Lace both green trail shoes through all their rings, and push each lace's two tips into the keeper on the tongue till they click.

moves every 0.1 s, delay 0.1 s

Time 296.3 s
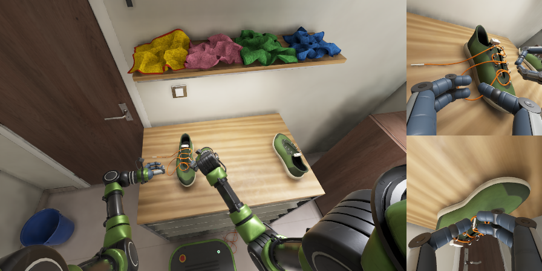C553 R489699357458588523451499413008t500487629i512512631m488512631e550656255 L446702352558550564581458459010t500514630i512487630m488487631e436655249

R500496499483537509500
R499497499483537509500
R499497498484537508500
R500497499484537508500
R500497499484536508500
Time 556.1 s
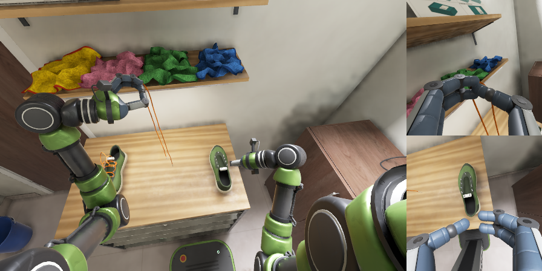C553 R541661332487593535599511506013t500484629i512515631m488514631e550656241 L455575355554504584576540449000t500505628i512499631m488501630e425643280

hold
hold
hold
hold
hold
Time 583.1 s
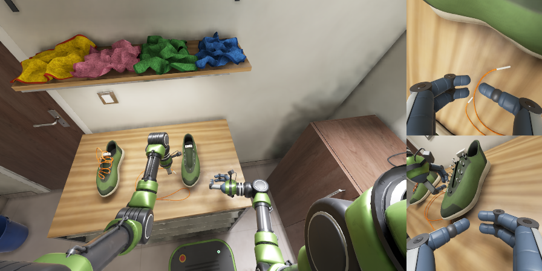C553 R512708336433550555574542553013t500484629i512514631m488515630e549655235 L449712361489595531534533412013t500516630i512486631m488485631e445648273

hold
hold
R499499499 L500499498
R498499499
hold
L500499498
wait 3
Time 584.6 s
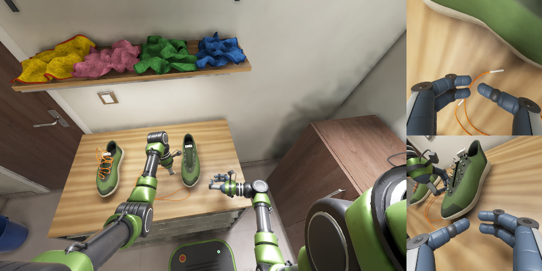C553 R512708336433550555574542553013t500484629i512514631m488515630e549655235 L451716358493598518545520413008t500513629i512487630m488488630e444646278

L506516493487488493500m500499501
L503516494491492496500t500503502i500498501
L502515496495495498500
L501513497498498499500
hold
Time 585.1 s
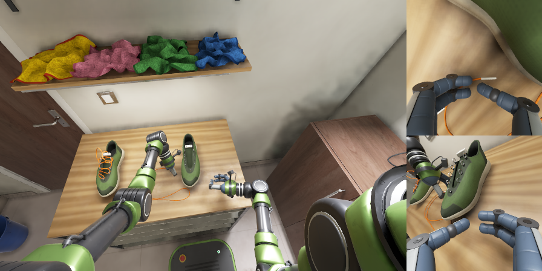C553 R512708335433550555574542553013t500484629i512514631m488515630e549655235 L453723355499600501559501420007t500513630i512488630m488488631e443640287

L500504499
hold
hold
hold
Lt500497501i500504500m500504500
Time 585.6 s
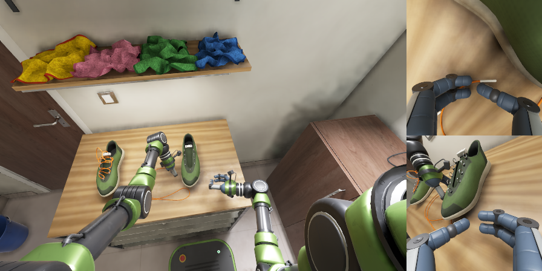C553 R512708336433550555574542553013t500484629i512514631m488515630e549655235 L453725356500600500560500420007t500512628i512488630m488488631e443639289

Li500505500m500505500
Lt500497501m500505500
Lt500497501i500505500m500505500
Lt500497501i500505500m500505500
Lt500497501i500505500m500505500
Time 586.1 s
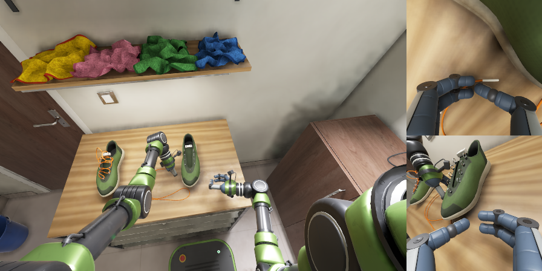C553 R512708336433550555574542553013t500484629i512514631m488515630e549655235 L453725356500600500560500420000t500508628i512493630m488493630e443639289

Lt500497501i500505500m500505500
Lt500497501
Lt500496501
hold
Lt500499499i500503498m500503498
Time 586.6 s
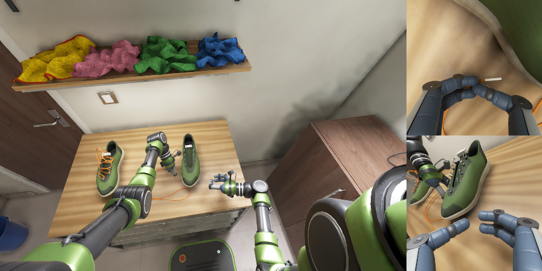C553 R511708336433550555574542553013t500484629i512514631m488515630e549655235 L453724356500600500560500420000t500505629i512497631m488497631e443639289

Lt500494496i500507496m500507496
Lt500490493i500510494m500510494
Lt500489492i500510493m500510493
Li500510494m500509494
Lt500490493
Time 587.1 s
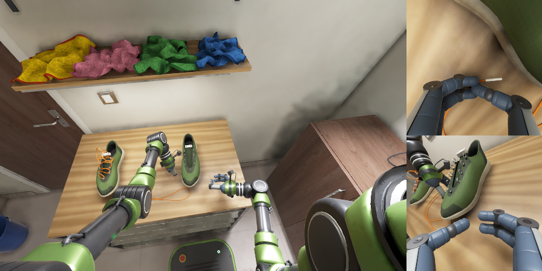C553 R512708336433550555574542553013t500484629i512514631m488515630e549655235 L453725356500600500560500420000t500504628i512498630m488500630e443639289

hold
hold
hold
hold
hold
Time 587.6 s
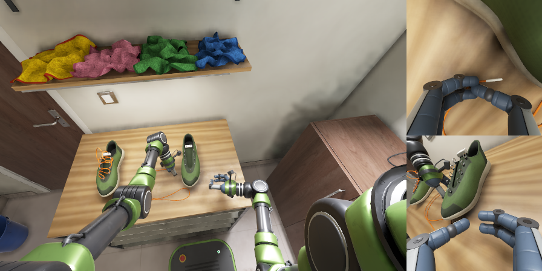C553 R512708336433550555574542553013t500484629i512514631m488515630e549655235 L453725356500600500560500420000t500504628i512499630m488500630e443639288

hold
hold
hold
hold
L500497498502500500500
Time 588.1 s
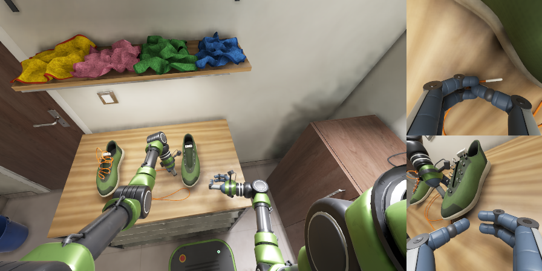C553 R512708336433550555574542553013t500484629i512514631m488515630e549655235 L453725356500600500560500420000t500504628i512499630m488500630e443639288

L500492497504500501500
L500484494507498501500
L501476490511497500500
L502466482516494498500
L502458475520491497500
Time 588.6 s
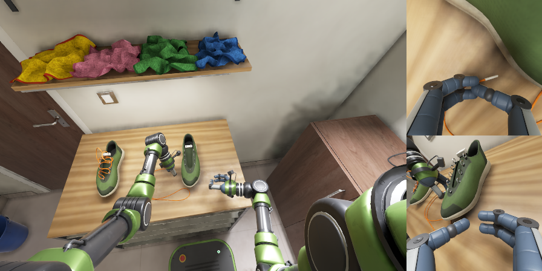C553 R512708335433550555574542553013t500484629i512514631m488515630e549655234 L454720354499600509562507422000t500504628i512499630m488500630e443644280

L503448468520488495500
L504441464518485492500
L511441467511480486500
L519447473503475479500
L529463484496472475500
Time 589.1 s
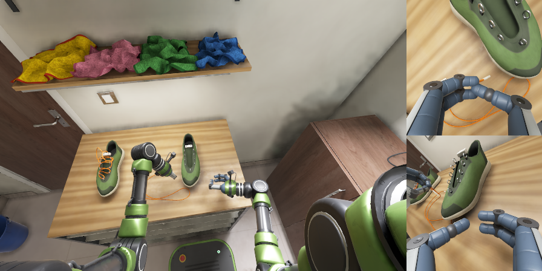C553 R512708336433550555574542553013t500484629i512514631m488515630e549655235 L456699343505595532578516439000t500504628i512499630m488500630e442654253

L535480495491471473500
L535496504489477477500
L531506510489485484500
L521508509
L512506505496497496500
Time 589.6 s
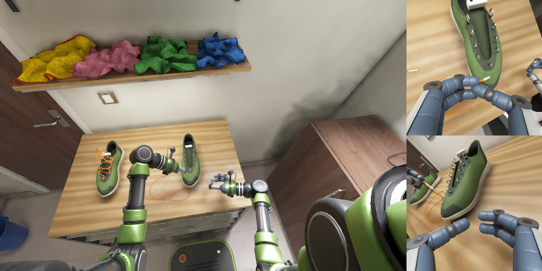C553 R512708336433550555574542553013t500484629i512514631m488515630e549655235 L469693343524594525593485467000t500504628i512499630m488500630e442655248

hold
hold
hold
hold
hold
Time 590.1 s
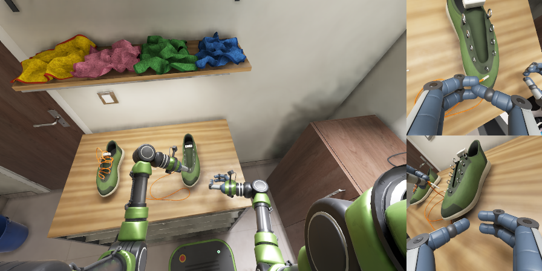C553 R512708336433550555574542553013t500484629i512514631m488515630e549655235 L471695344526594523593482469000t500504628i512499630m488500630e442655250

L499499499501500493500
L499499499502500486500
L499499498502500481500
L499499498502500480500
L499498498502500485500
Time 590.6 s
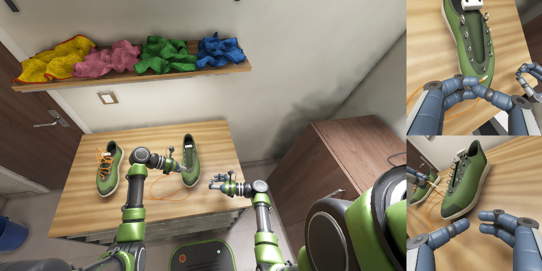C553 R512708336433550555574542553013t500484629i512514631m488515630e549655235 L471694343539589525590469469000t500504628i512499630m488500630e442655249

hold
hold
hold
hold
hold
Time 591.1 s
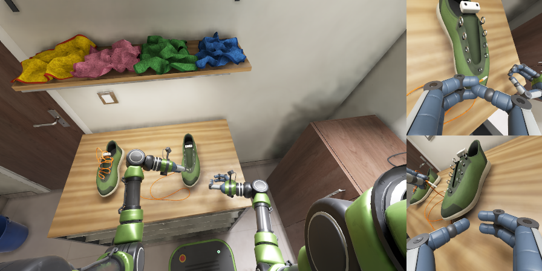C553 R512708336433550555574542553013t500484629i512514631m488515630e549655235 L472694343548584526586461468000t500504628i512499630m488500630e441655249

L499506503500495500500
L498512506500492500500
L500516506500491500500
L501515504
L502510502
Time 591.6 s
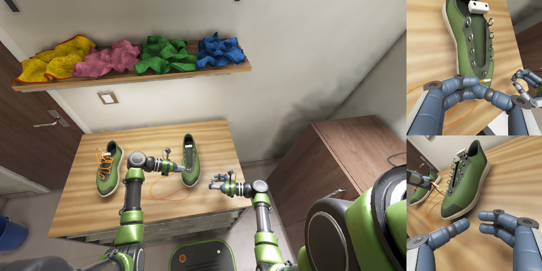C553 R512708336433550555574542553013t500484629i512514631m488515630e550655235 L471698345546584529588460475000t500504628i512499630m488500630e441655248

hold
L501501500500499500500
hold
hold
hold
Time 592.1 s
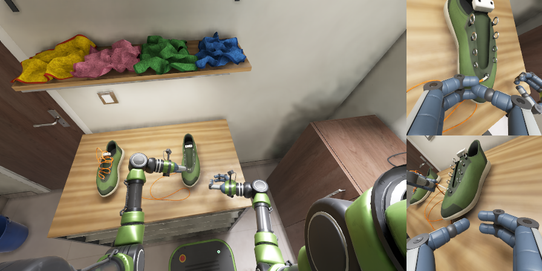C553 R512708336433550555574542553013t500484629i512514631m488515630e549655235 L472700346545584530589460477000t500504628i512499630m488500630e441655248

hold
hold
L502501499
L503503499
L505504498
L505504498
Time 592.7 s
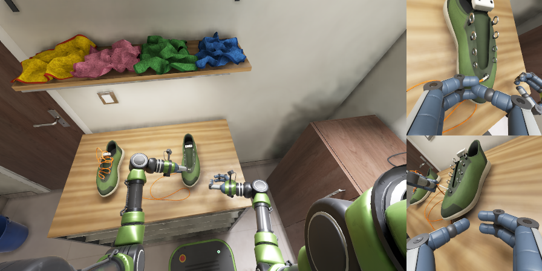C553 R512708336433550555574542553013t500484629i512514631m488515630e549655235 L472700346545584530589460477000t500504628i512499630m488500630e441655247

L506504499
L505504499
hold
L502501499
hold
